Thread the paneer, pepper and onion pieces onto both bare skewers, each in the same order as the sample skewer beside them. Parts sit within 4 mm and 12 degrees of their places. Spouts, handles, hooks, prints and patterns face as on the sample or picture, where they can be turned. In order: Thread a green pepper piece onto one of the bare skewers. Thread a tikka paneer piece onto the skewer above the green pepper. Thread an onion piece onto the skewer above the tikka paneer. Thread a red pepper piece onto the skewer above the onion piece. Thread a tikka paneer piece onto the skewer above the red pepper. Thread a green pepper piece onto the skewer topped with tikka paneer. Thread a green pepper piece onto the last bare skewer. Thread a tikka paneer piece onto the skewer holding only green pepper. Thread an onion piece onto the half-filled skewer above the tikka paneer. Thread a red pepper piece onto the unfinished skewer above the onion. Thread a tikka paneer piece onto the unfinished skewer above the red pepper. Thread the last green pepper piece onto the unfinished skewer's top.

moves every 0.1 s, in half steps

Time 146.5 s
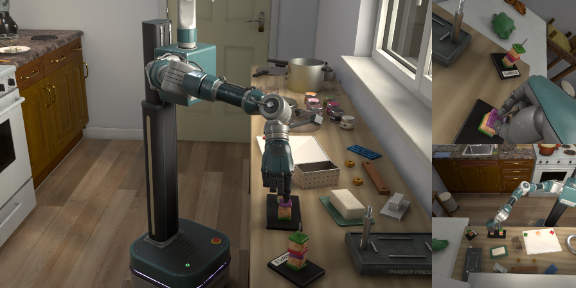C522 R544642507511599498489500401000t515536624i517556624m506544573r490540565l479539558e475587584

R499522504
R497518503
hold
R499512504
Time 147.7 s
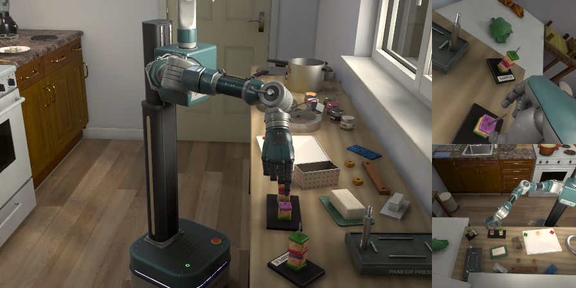C522 R544630507510599499489500401028t515518624i515577625m506544574r490540566l478539559e475584584

R502414548500492500500
R505440586500484500500e443458500
R502472612500480500500e430468497
R503498626500480500500e436484497
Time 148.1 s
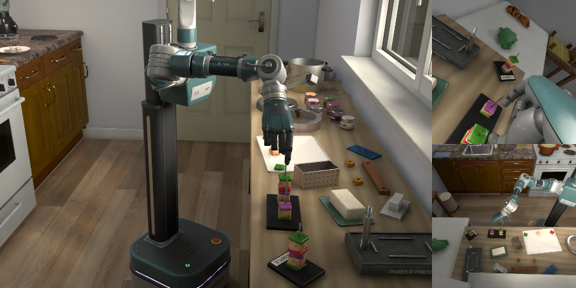C522 R545620526510599499501499400030t515516624i515578625m506544574r490540566l478539559e464575584

R505514630500480500500e448494497
R506516629502480501500e460496498
R506514629503480500500e469496500
R505514630503478500500e476496501
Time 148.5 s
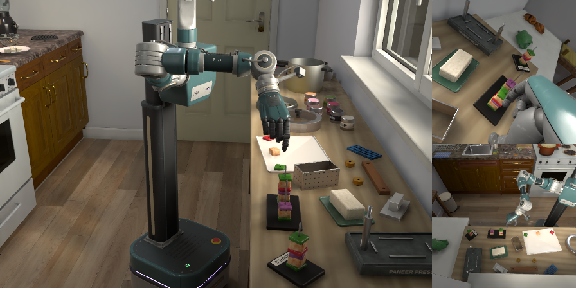C522 R546623554511599501516499401030t515516624i515578625m506544574r490540566l478539559e454573584

R505514630502478501500e486496501
R505514630502480501500e496494502
R505514630503480500500e505490504
R505514630503478500500e513488506
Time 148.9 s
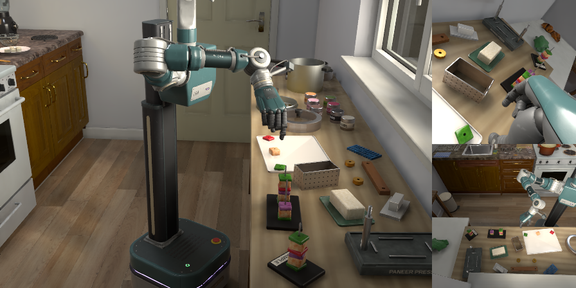C522 R547626581511599502531499405030t515516624i515578625m506544574r490540566l478539559e453571585

R506514629502478501500e525486507
R506512629502480501500e534482509
R506512629502480501500e544480513
R505514627502478501500e549478516
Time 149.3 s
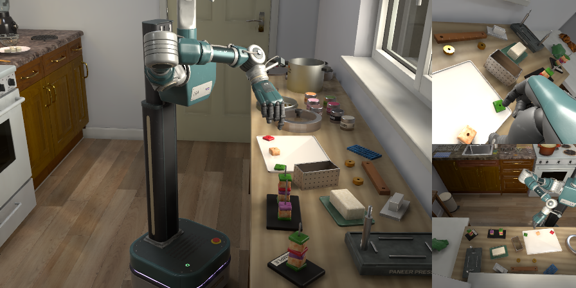C522 R549628609509599504546499411030t515516624i515578625m506544574r490540566l478539559e461567588

R505514627502478501500
R503516626501480498500
R504534619503480500500
R504552606502480501500e580498529
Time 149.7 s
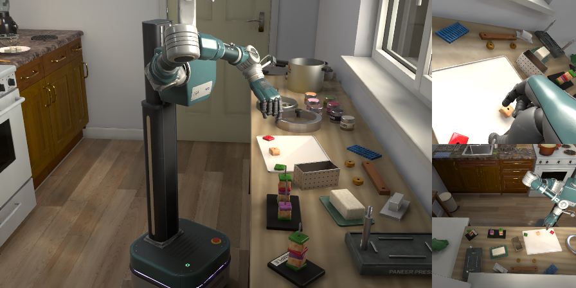C522 R550635636509599506559500419030t515516624i515578625m506544574r490540566l478539559e476563593

R503564579502484501500e572508525
R501566552500488500500
R500556531
R499540520
